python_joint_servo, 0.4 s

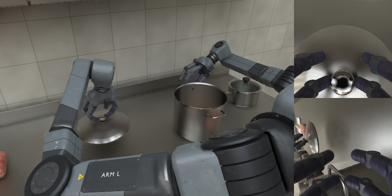R joints 65 23 -40 29 -79 94 -97, 791 -140 163, -6 83 -55, 4 -55 -83, 25, tips 22 -22 176, 22 22 176, -22 12 173, -22 -15 174. L joints 52 56 -42 90 -124 82 -60, 742 335 148, 44 6 -90, 14 -99 0, 55, tips 22 37 176, 22 -37 176, -22 -27 175, -22 27 175. Torso joints 710. Camera -105 462 699, 80 -33 -50, -40 -92 -2
right.servo_j([1.135, 0.400, -0.700, 0.500, -1.374, 1.641, -1.690])
right.gripper.move(0.025)
right.move_thumb(0.022, -0.022, 0.176)
right.move_index(0.022, 0.022, 0.176)
right.move_middle(-0.022, 0.012, 0.173)
right.move_ring(-0.022, -0.015, 0.174)
left.servo_j([0.911, 0.970, -0.729, 1.569, -2.170, 1.431, -1.045])
left.gripper.move(0.055)
left.move_thumb(0.022, 0.037, 0.176)
left.move_index(0.022, -0.037, 0.176)
left.move_middle(-0.022, -0.027, 0.175)
left.move_ring(-0.022, 0.027, 0.175)
torso.move(0.710)

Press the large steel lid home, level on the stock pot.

right.servo_j([1.135, 0.401, -0.702, 0.506, -1.376, 1.638, -1.685])
right.move_index(0.022, 0.023, 0.176)
right.move_middle(-0.022, -0.002, 0.167)
right.move_ring(-0.022, 0.000, 0.167)
left.servo_j([1.022, 0.907, -0.732, 1.645, -2.134, 1.574, -1.051])
left.move_middle(-0.022, -0.012, 0.171)
left.move_ring(-0.022, 0.012, 0.170)
